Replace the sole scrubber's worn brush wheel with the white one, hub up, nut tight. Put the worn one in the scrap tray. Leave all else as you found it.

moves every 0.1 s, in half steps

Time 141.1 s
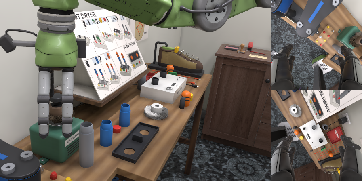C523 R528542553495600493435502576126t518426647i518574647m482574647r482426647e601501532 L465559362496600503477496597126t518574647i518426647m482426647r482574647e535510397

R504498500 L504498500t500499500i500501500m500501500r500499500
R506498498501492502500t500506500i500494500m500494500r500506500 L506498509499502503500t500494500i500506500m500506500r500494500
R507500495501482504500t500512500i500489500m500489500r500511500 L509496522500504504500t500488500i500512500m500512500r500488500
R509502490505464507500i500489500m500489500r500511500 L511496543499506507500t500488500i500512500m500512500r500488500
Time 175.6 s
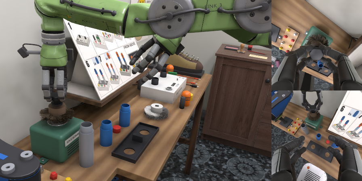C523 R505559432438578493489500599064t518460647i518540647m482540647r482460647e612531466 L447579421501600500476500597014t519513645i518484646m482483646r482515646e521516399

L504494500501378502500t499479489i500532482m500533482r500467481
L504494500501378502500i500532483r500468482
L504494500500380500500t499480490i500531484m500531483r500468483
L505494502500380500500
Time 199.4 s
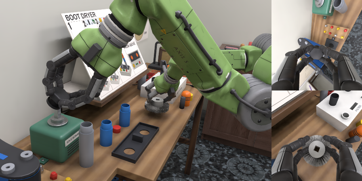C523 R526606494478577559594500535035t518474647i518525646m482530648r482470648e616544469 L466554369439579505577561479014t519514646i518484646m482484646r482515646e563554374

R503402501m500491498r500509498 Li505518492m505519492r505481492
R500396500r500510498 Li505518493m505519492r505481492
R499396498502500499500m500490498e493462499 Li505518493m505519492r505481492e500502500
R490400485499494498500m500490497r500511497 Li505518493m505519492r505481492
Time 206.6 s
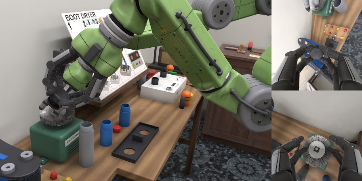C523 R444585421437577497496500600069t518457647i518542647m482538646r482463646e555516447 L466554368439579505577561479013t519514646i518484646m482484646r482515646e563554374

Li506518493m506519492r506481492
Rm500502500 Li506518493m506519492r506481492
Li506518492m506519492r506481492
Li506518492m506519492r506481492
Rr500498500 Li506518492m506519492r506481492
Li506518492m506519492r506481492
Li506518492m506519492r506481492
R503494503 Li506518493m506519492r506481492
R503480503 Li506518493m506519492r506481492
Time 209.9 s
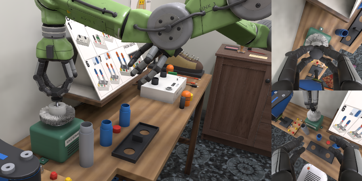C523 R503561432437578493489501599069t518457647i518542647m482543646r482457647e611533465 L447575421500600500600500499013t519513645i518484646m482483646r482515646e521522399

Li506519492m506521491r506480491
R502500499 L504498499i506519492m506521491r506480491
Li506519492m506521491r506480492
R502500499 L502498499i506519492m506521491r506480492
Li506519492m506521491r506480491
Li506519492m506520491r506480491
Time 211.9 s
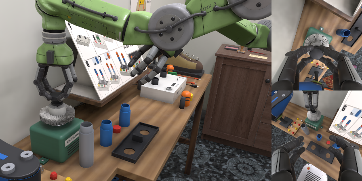C523 R503561432437578493489501599069t518457647i518542647m482543646r482457647e611533465 L447578421500600500600500500012t519513645i518484646m482484646r482514646e521522399

L504506499500516500500i506528486m506529485r506471485
L504506499500538500500i506528486m506529485r506471485
L502506499500568500500i506528486m506529485r506471485
L502506499500596500500i506528486m506529485r506472485
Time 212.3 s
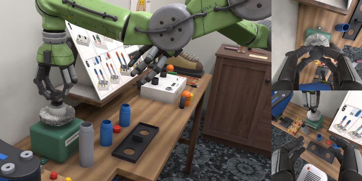C523 R504561432437578493489501599069t518457647i518542647m482543646r482457647e611533465 L447578421499600500596501473012t519513645i518484646m482484645r482514646e521522398

L502506499500614500500i506528486m506529485r506472485
L502506499500618500500i506528486m506529485r506472485
L502506499498618501500i506528486m506529485r506471485
L503506501498618501500i506528486m506529485r506471485
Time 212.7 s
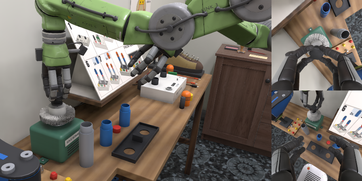C523 R504561432437578493489501599069t518457647i518542647m482543646r482457647e611533465 L447578421499600500544501410012t519513645i518484646m482484645r482514646e521522398

L503506501499618498500i506528486m506529485r506471485
L503506501499618498500i506528486m506529485r506471485
L503506501500618500500i506528486m506529485r506471485
L503506501500618500500i506528486m506529485r506472485
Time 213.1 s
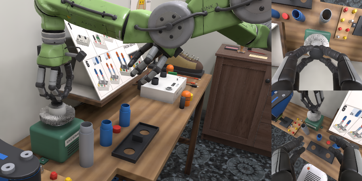C523 R503561432437578493489500599069t518457647i518542647m482543646r482457647e611533465 L447578421500600500471500404012t519513645i518484645m482484645r482514646e521521398

L503506501500620500500i506528486m506529485r506472485
L504506500500620500500i506528486m506529485r506472485
L504506500500618500500i506528485m506529485r506472485
L505506502500618500500i506528486m506529485r506472485
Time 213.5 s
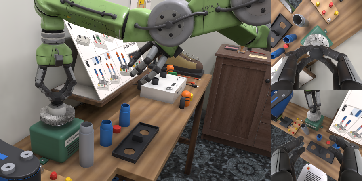C523 R503561432437578493489501599069t518457647i518542647m482543646r482457647e611533465 L447578421500600501404500470012t519513645i518484645m482484645r482514646e521520398

L505506502500618500500i506528485m506529485r506472485
L504506500500618500500i506528486m506529485r506471485
L504506500500616500500i506528486m506529485r506471485
L504506500498618501500i506528486m506529485r506471485
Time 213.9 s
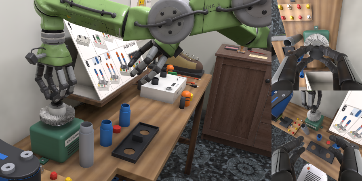C523 R503561432437578493489501599069t518457647i518542647m482543646r482457647e611533465 L447578421500600500415500553012t519513645i518484645m482484645r482514646e520518399

L506506500498618501500i506528486m506529485r506472485
L506506500500618500500i506528486m506529485r506472485
L504506499500618500500i506528486m506529486r506472486
L504506499500618500500t498482491i503526487m503527487r503474487
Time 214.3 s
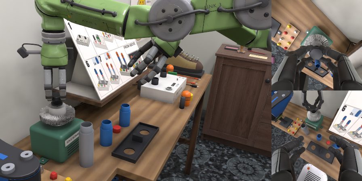C523 R503561432437578493489501599069t518457647i518542647m482543646r482457647e611533465 L447578421500600500485500599012t519513645i518485645m482484645r482514646e521517399

L504506499500618500500t499492497i503512496m503513496r503488496
L504506499499616498500t500501500i500500501m500500501r500499500
L504506499500584500500i500499500m500499500r500501500
L504506499500538500500t500501500i500499500m500498500r500501500
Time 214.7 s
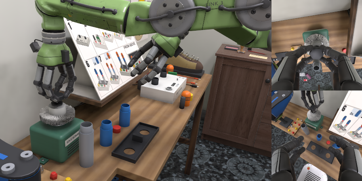C523 R504561432437578493489501599069t518457647i518542647m482543646r482457647e611533465 L447578421500600500558500582016t519515646i518483646m482483646r482516646e521515399

Lt499502500i500498500m500498500r500501500
L504504499t499504500i500496500m500496500r500503500
L504502499500466500500t499509500i500492500m500492500r500508500
L504500499500418500500t499510500i500491500m500491500r500509500
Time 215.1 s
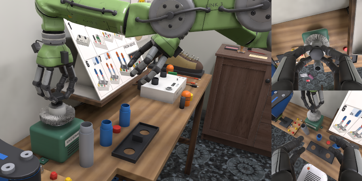C523 R503561432437578493489501599069t518457647i518542647m482543646r482457647e611533465 L447579421500600500553500585024t519519646i518479646m482479646r482520646e521515399

L504498499500388500500i500495500m500495500
L502496499500380500500t500503500i500499500m500499500r500502500
L503496501500378500500t500499500
L503496501500380500500t500499501
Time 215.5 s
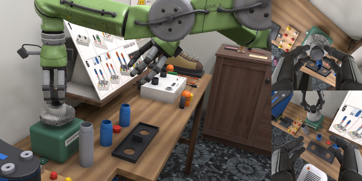C523 R503561432437578493489501599069t518457647i518542647m482543646r482457647e611533465 L447579421500600500471500596036t518526646i518474646m482474646r482526646e521517398

L504498500498380501500t500499501
L504498500498378501500
L503498501500378500500
L503498501500378500500
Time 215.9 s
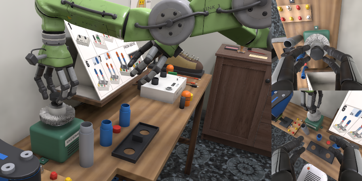C523 R503561432437578493489501599069t518457647i518542647m482543646r482457647e611533465 L447579421500600500407500537034t518525647i518475646m482474646r482525646e521519399

L502498499500380500500
L504500500500380500500
L504498500500378500500
L504498500500380500500
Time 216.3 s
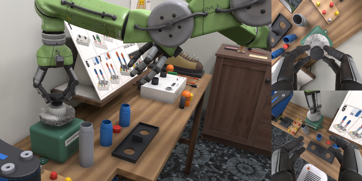C523 R503561432437578493489501599069t518457647i518542647m482543646r482457647e611533465 L447579421500600500413500450034t518525647i518475646m482474646r482525646e521520398

L502496499500380500500
L502498499500380500500
L502498499500380500500
L504498500500380500500
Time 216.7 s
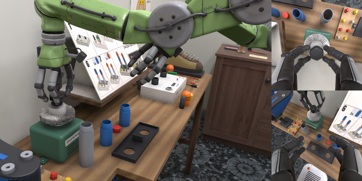C523 R503561432437578493489501599069t518457647i518542647m482543646r482457647e611533465 L447579421500600500484500401034t518525647i518475646m482474646r482525646e521521398

L503496501500378500500
L504498500500380500500
L504498500500380500500
L504500500500380500500t500499500
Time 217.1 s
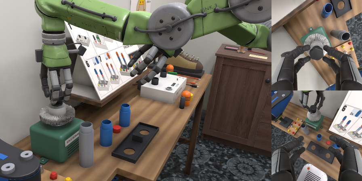C523 R503561432437578493489501599069t518457647i518542647m482543646r482457647e611533465 L447579421500600500558500419034t518525647i518475646m482474646r482525646e521522398

L502498499500380500500t500493500i500506501m500506501r500494501
L502498499500380500500t500489500i500511501m500511501r500489501
L503498501500414500500t500495500m500511500r500489500
L503498501500462500500i500506500m500506500r500494500
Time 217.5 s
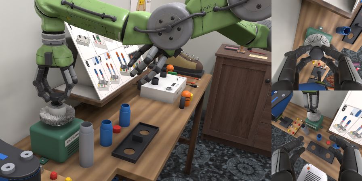C523 R503561432437578493489501599069t518457647i518542647m482543646r482457647e611533465 L447579421500600500600500496021t518518647i518481648m482481647r482518647e521522399

Lt500492497i500510496m500510496r500490496
Lt500483493i500520491m500520491r500479491
Lt500480491i500525487m500525488r500474487
L504496500t500482492i500524488r500475488
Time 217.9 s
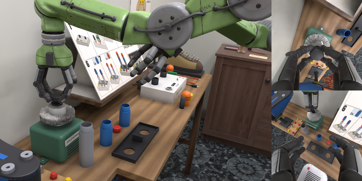C523 R503561432437578493489501599069t518457647i518542647m482543646r482457647e611533465 L447579421500600500600500500016t519516646i518484647m482484646r482517647e521521399

Li500524488
L504496500501502502500t499483493i500525488m500525489r500475488
L504496499501536502500
R504498500 L504496499500584500500m500524489
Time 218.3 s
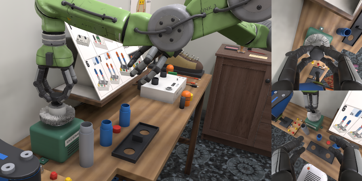C523 R503561432437578493489501599069t518457647i518542647m482543646r482457647e611533465 L447579421500600500600500496015t519515646i518484646m482484646r482516646e521522398

L504496500498612501500
L504496500498620501500t499480491i500529485m500528486r500471485
L504496500500622500500t499478490i500532483m500530484r500468483
L504496499500620500500t499478489i500533482m500532483r500467482
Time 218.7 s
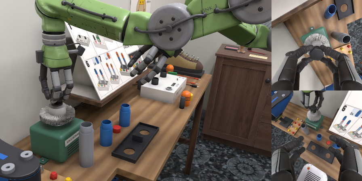C523 R503561432437578493489501599069t518457647i518542647m482543646r482457647e611533465 L447579421500600500566500425015t519515646i518484646m482484646r482516646e521522398

L504496499500620500500i500532482m500531483r500468482
L504496500500622500500t499479490i500532483m500531484r500469483
L504496500500622500500
L504496500500620500500t499480491i500531484m500530485r500470484
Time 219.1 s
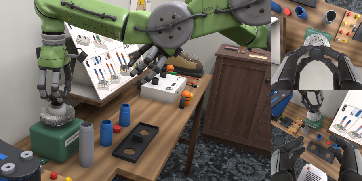C523 R503561432437578493489501599069t518457647i518542647m482543646r482457647e611533465 L447579421500600500472500404015t519515646i518484646m482484646r482516646e521521398

L504496500500620500500e498498501
L504496500501622502500
L504496500501622502500i501530484m501529485
L504496500500622500500t499481491i501529485m501528486r501471485
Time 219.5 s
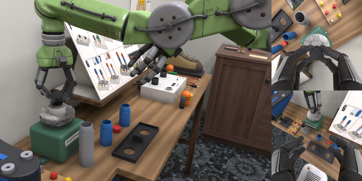C523 R503561432437578493489501599069t518457647i518542647m482543646r482457647e611534465 L447580421500600501412500452015t519515646i518484646m482484646r482516646e521521398

L504496500500620500500
L504496500500620500500
L504496500500622500500
L504496499500622500500
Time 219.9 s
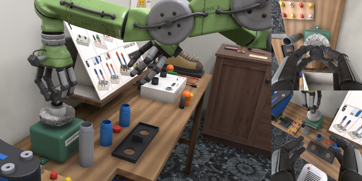C523 R503561432437578493489501599069t518457647i518542647m482543646r482457647e611534465 L447580421501600500407501538015t519515646i518484646m482484646r482516646e521519399

L504496499501620502500
L504496499501620502500
L504496499500620500500
L504496499500622500500t499483492i501527487m501525488r501474487
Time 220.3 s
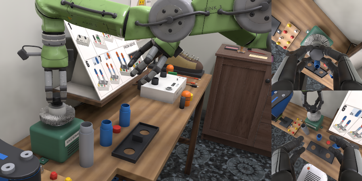C523 R503561432437578493489501599069t518457647i518542647m482543646r482457647e611534465 L447580421500600500482500598015t519515646i518484646m482484646r482516646e521517399

L504496499500622500500t499492497i500513495m500512495r500487495
L504496499500620500500t500501500i500500501m500500501r500500501
L504496500500586500500t500501500i500499500m500499500r500501500
L504496500500536500500t500501500i500499500m500498500r500501500
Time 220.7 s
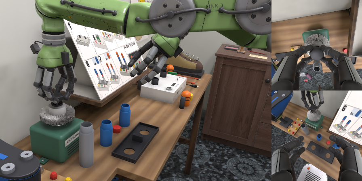C523 R503561432437578493489501599069t518457647i518542647m482543646r482457647e611534465 L447579421500600500559500581019t519517646i518482647m482483647r482518647e521515399

Lt500502500i500498499m500498499r500501499
Lt500504499i500497499m500497499r500503499
L504498499500464500500t499508500i500493499m500493500r500507499
L502498499500416500500t499508500i500493500m500492500
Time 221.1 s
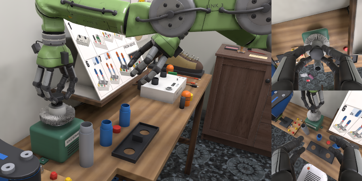C523 R503561432437578493489501599069t518457647i518542647m482543646r482457647e611534465 L447579421500600500553500585026t519521646i518479646m482479646r482521646e521515398

L503498501500388500500t499504500i500496500m500495500r500504500
L504498500500380500500t500501500m500499500
L504498500500378500500
L502498499500378500500
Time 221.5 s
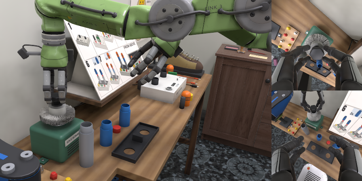C523 R503561432437578493489501599069t518457647i518542647m482543646r482457647e611534465 L447579421500600500470500595035t519525646i518474646m482475646r482525646e521517398

L503498501500380500500
L503498501498380501500
L504498500498380501500
L504498499500380500500
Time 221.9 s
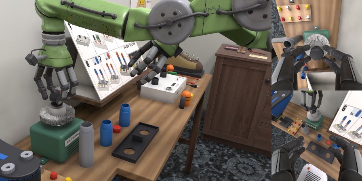C523 R503561432437578493489501599069t518457647i518542647m482543646r482457647e611534465 L447579421500600500407500537035t519525646i518474646m482475646r482525646e521519399

L502498499500380500500
L503498501500380500500
L503496501500380500500
L504498500500378500500
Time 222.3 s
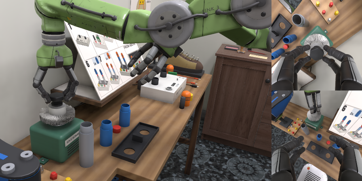C523 R503561432437578493489501599069t518457647i518542647m482543646r482457647e611534465 L447579421500600500413500451035t519525646i518474646m482475646r482525646e521520399

L504498500500378500500
L504498500500380500500
L502496499500380500500
L502498499500380500500
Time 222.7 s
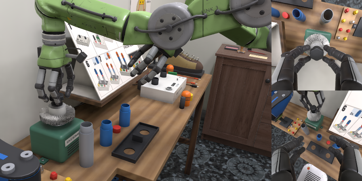C523 R503561432437578493489501599069t518457647i518542647m482543646r482457647e611534465 L447579421500600500484500401035t519525646i518474646m482475646r482525646e521522398

L502498499500380500500
L504498500500378500500
L503496501500378500500
L504498500500380500500i500501500
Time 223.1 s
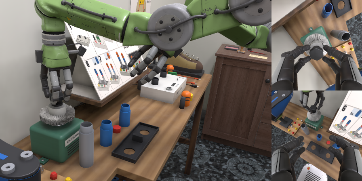C523 R503561432437578493489501599069t518457647i518542647m482543646r482457647e611534465 L447579421500600500567500426035t519525646i518474646m482475646r482525646e521522399

L503498501501380502500t500495500i500506500m500506500r500494500
L504500500500380500500t500489500i500512500m500511500r500489500
L504498499500416500500t500494500i500505500m500505500r500495500
L502496499500462500500t500492498i500513496m500513496r500488496
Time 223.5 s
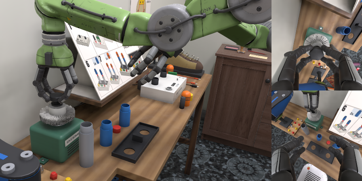C523 R503561432437578493489501599069t518457647i518542647m482543646r482457647e611534465 L447579421500600500600500496020t519518646i518481647m482481647r482518647e521522399

Lt500485493i500525488m500526488r500476489
Lt500478489i500533482m500534482r500468483
Lr500468482
L504496500t499479489i500532482m500531482r500467482
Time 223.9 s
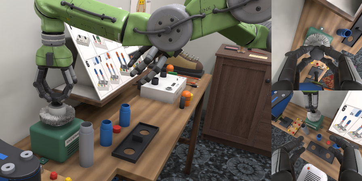C523 R503561432437578493489501599069t518457647i518542647m482543646r482457647e611534465 L447580421500600500600500500015t520515645i518484645m482485645r482516645e521522399

Lt499478488i500535479m500533480r500465479
Lr500466480
L504496500500514500500
L504496500500560500500
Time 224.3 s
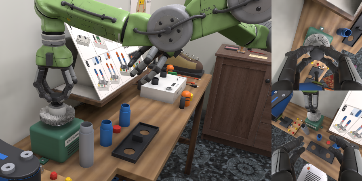C523 R503561432437578493489501599069t518457647i518542647m482543646r482457647e611534465 L447580421500600500600500496014t520514644i518484645m482486645r482515645e521522399

L504496500500600500500
L504496500500618500500
L504496500500620500500
L506496500500622500500
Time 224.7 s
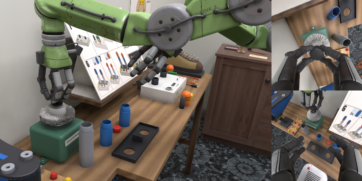C523 R503561432437578493489501599069t518457647i518542647m482543646r482457647e611534465 L447580421500600500566500425014t520514644i518484645m482486645r482515645e521522399

L506496500500622500500
L506496500500622500500
L506496498500620500500
L506496498500620500500
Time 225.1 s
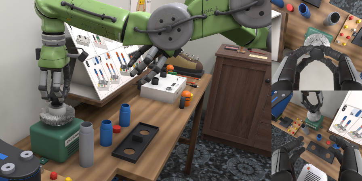C523 R503561432437578493489501599069t518457647i518542647m482543646r482457647e611534465 L447580421500600500483501402014t520514644i518484645m482486645r482515645e521521398

L504496499500620500500
L504496499500620500500
L504496499500622500500
L504496499501622502500
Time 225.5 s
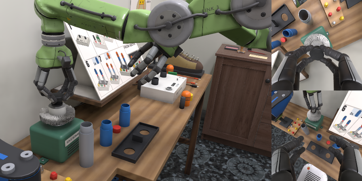C523 R503561432437578493489501599069t518457647i518542647m482543646r482457647e611534465 L447580421501600501412501452014t520514644i518484645m482486645r482515645e521520398

L504496499499620503500e500498500
L504496499498620501500
L504496499500620500500
L504496499500620500500
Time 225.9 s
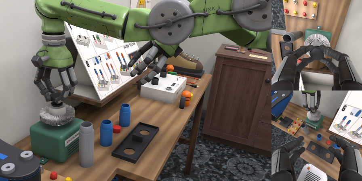C523 R503561432437578493489501599069t518457647i518542647m482543646r482457647e611534465 L447580421501600500408501538014t520514644i518484645m482486645r482515645e521519398

L504496499500620500500t498479489i501535479m501532481r501466480
L502496499500622500500
L502496499501622502500
L504496499501622502500i501535479m501532481r501466480
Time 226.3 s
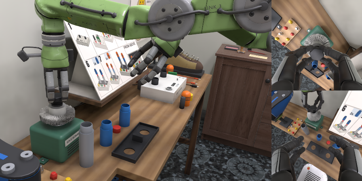C523 R503561432437578493489501599069t518457647i518542647m482543646r482457647e611534465 L447580421500600500472500596014t520514644i518484645m482486645r482515645e521517398

L504496500500620500500t499486493i501524488m501522489r501476488e500492500
L503496501500620500500t500496499i500506498m500506498r500494498
L504496500500606500500t500501500i500499500m500499500r500501500
L504496500500562500500t500501500i500499500m500499500r500501500
